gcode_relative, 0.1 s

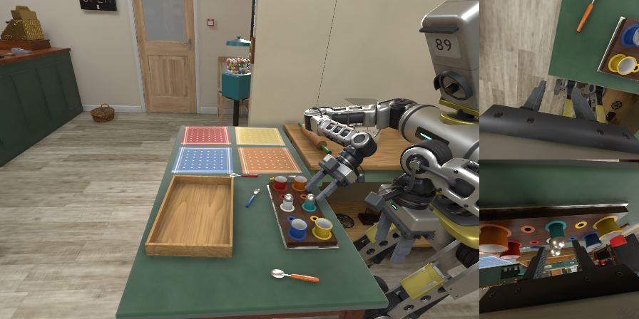R 402 -27 82, 68 18 -71, -26 97 0, 50. L 348 255 140, 0 0 -100, 0 -100 0, 50. Base. Camera 713 629 543, -9 -88 -46, -100 8 4

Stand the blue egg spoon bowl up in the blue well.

T1 G91 G1 X2.3 Y-2.6 Z10.5 A2.2 B1.3 C-2.0 S50.2
